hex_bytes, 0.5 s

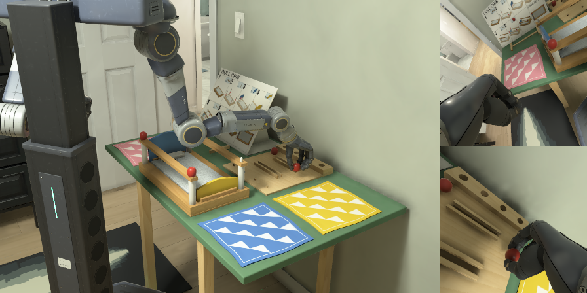R 274 725 1504, -1 100 0, 84 1 54, 19, tips 15 28 124, 21 61 126, 4 62 125, -13 56 122, -28 58 110. L -504 582 1585, 0 100 0, -66 0 -75, 0, tips 13 -42 123, 22 -49 125, 3 -50 125, -13 -51 121, -28 -53 109. Base. Camera 783, 0 40 92, 100 0 0

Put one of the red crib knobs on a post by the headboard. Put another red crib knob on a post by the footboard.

80177F42D800800800F58800800800800800800800800800800800800800800800800800800800800800FEC800800800800800800800800800800800800800800800800800800
